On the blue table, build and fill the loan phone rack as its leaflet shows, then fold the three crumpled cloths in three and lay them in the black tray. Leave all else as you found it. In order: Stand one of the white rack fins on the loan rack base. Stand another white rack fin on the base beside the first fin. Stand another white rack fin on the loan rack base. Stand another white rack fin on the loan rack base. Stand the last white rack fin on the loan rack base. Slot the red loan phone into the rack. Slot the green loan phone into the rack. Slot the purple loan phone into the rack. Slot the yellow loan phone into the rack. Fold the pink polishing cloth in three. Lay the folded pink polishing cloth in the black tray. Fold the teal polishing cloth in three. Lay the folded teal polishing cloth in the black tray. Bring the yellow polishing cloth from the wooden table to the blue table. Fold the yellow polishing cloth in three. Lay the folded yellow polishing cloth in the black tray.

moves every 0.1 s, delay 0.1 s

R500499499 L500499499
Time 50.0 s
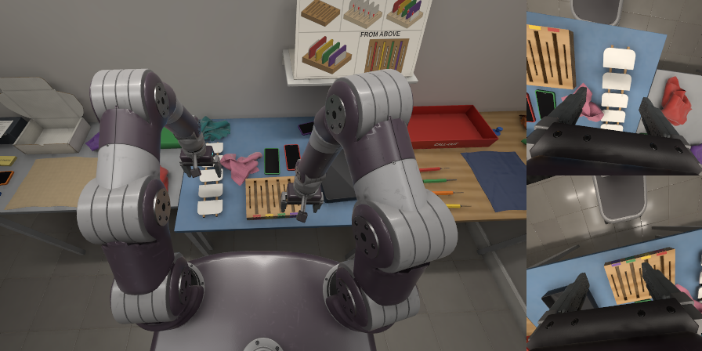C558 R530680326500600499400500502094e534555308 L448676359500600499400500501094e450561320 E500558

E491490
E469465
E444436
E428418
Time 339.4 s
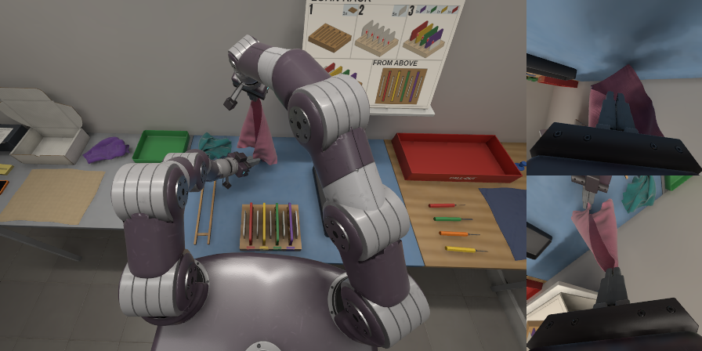C558 R495622399505586551410481540001e522557309 L494698393568549555437500578006e455612322 E505557

R508501493501492497500 L497494494500503504500
R509501492500491496500 L496494493500503505500
R510502492500490496500 L495493494500503505500
R511503492500489496500 L495493494500504505500
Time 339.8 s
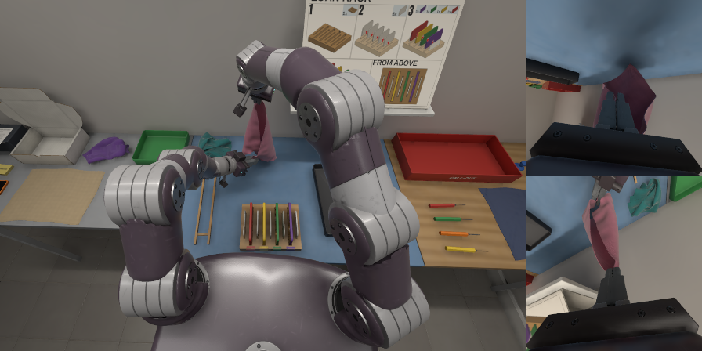C558 R498623396502585552405486527001e524554306 L492696391567553552441495580006e454608321 E505557

R512503491500488496500 L494493494501504506500
R513502491501487496500 L493493493501504507500
R514502490501487495500 L492493492500504507500
R515502489500487495500 L491493492500504507500
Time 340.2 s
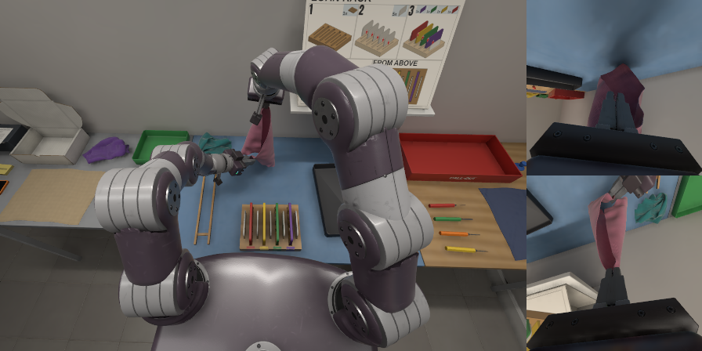C558 R503625393497585553401492508001e528550303 L489693388565559549446489584006e453603320 E505557

R516502489500486495500 L491493493500505507500
R517503489500485494500 L490492492500505508500
R518504489500485494500 L489491492500505508500
R518505488501484494500 L488490492500505508500
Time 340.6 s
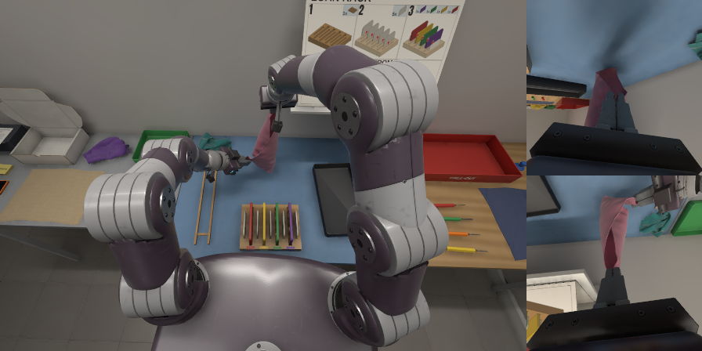C558 R510626389493585552401500486001e533546300 L484690386561566545454484587006e451597318 E505557

R519506488501484494500 L488488492500505508500
R520507488500484494500 L488486492500505508500
R519509488500484494500 L488485492500505508500
R519511488500484494500 L488485492500505509500
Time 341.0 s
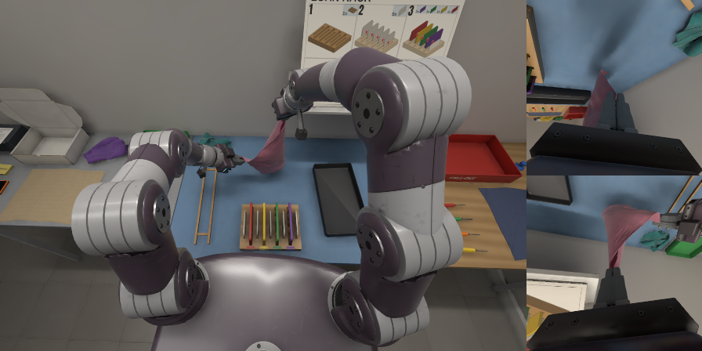C558 R518630384488586550408508463001e538544297 L479685383556572541463478590006e450589316 E505557

R518512488501483494500 L489483492500506509500
R517513487501483493500 L490481492500506508500
R516514487501483493500 L491481492500505508500
R514515487500483494500 L493481492500505508500
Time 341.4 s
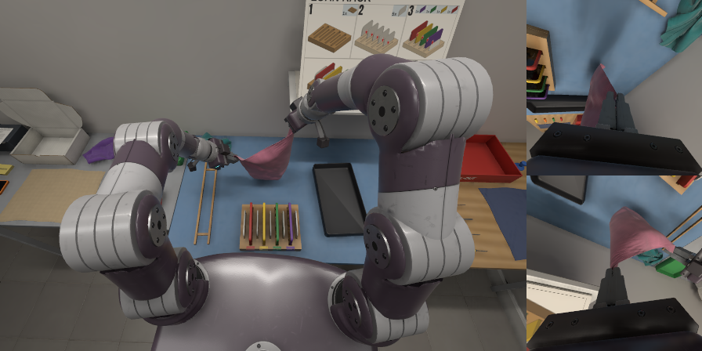C558 R525636379483587547421517441001e542543297 L473677380549579537473473593006e449580313 E505557

R513514488500484494500 L494481492500505508500
R512514488501484494500 L495480493500505508500
R511514488501484494500 L496481492499505508500
R511512489500484494500 L496483492499505508500
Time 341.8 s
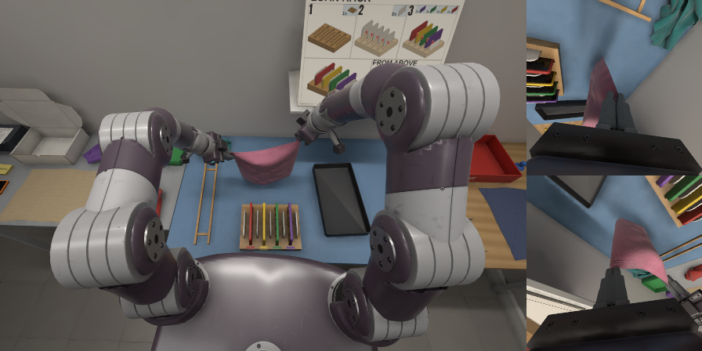C558 R530642374480588543439523424001e545545297 L471669377542584534484470594006e450571309 E505557

R510512489500485494500 L496484492500505507500
R509511490501486494500 L497484493500505507500
R507510490501487495500 L498485493500505507500
R506510490500487495500 L499487492500504507500
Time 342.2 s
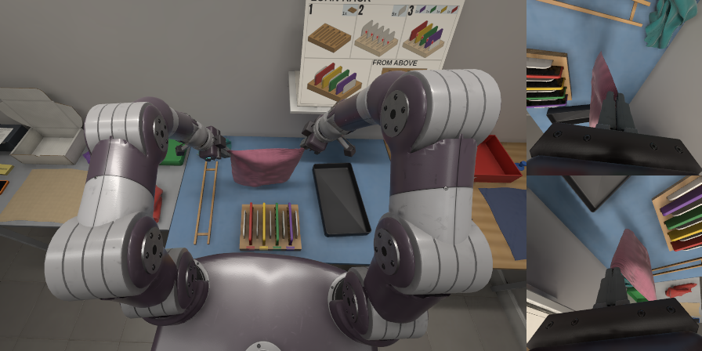C558 R534648370478590539460528413001e548547298 L469662374535589531494469595006e452564306 E505557

R506509491500487495500 L500487493500504506500
R505507491500488496500 L500488494500504505500
R504506492500490496500 L500490494500503505500
R504506492501491496500 L500491494500503505500
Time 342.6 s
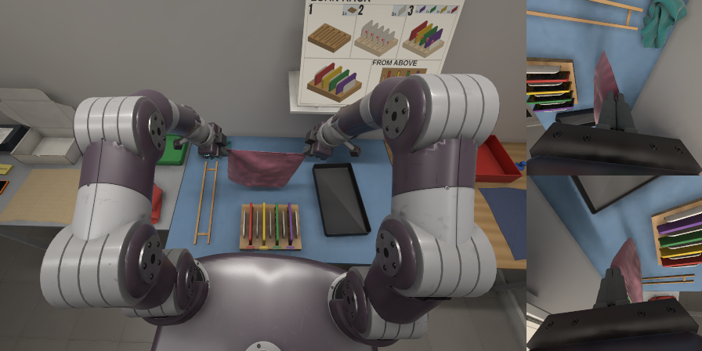C558 R536652366477591534479530407001e549548298 L468657371528591529502469595006e453558302 E505557

R503505493501491497500 L500492494500503505500
R503504494500492497500 L500492495500502504500
R502502496
L500498499
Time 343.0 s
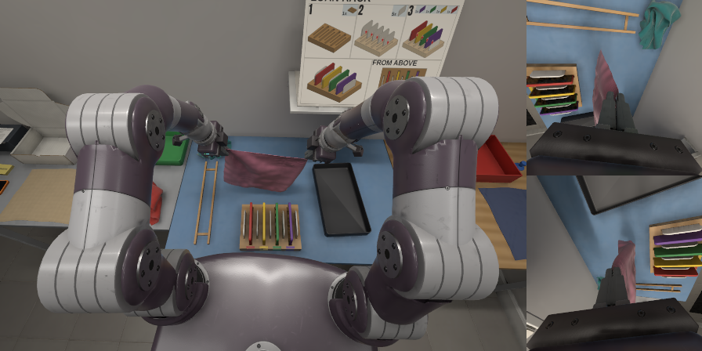C558 R538654364477592532492531405001e550549299 L468654370523593529508469595006e454555300 E505557

R499499499500500500500
hold
R500499499
hold
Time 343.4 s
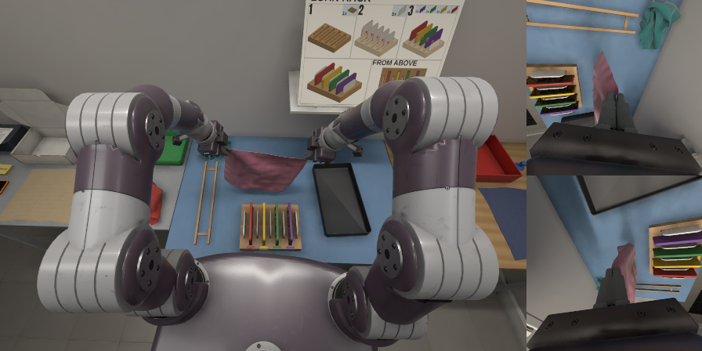C558 R538654364477592532492531405001e550549298 L468654370523593529508469595006e455555300 E505557

hold
hold
hold
hold
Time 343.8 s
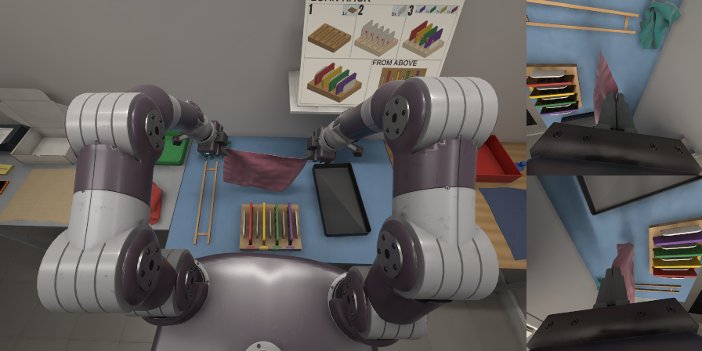C558 R538654364477592532492531405001e550549299 L468654370523593529508469595006e454555300 E505557

hold
hold
hold
hold
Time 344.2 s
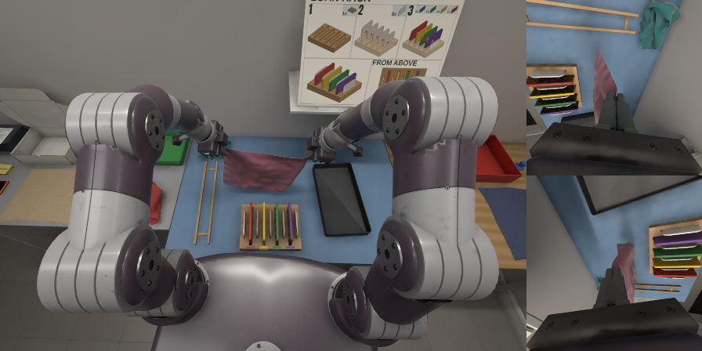C558 R538654364477592532492531405001e550549299 L468654370523593529508469595006e454555300 E505557

hold
hold
hold
hold
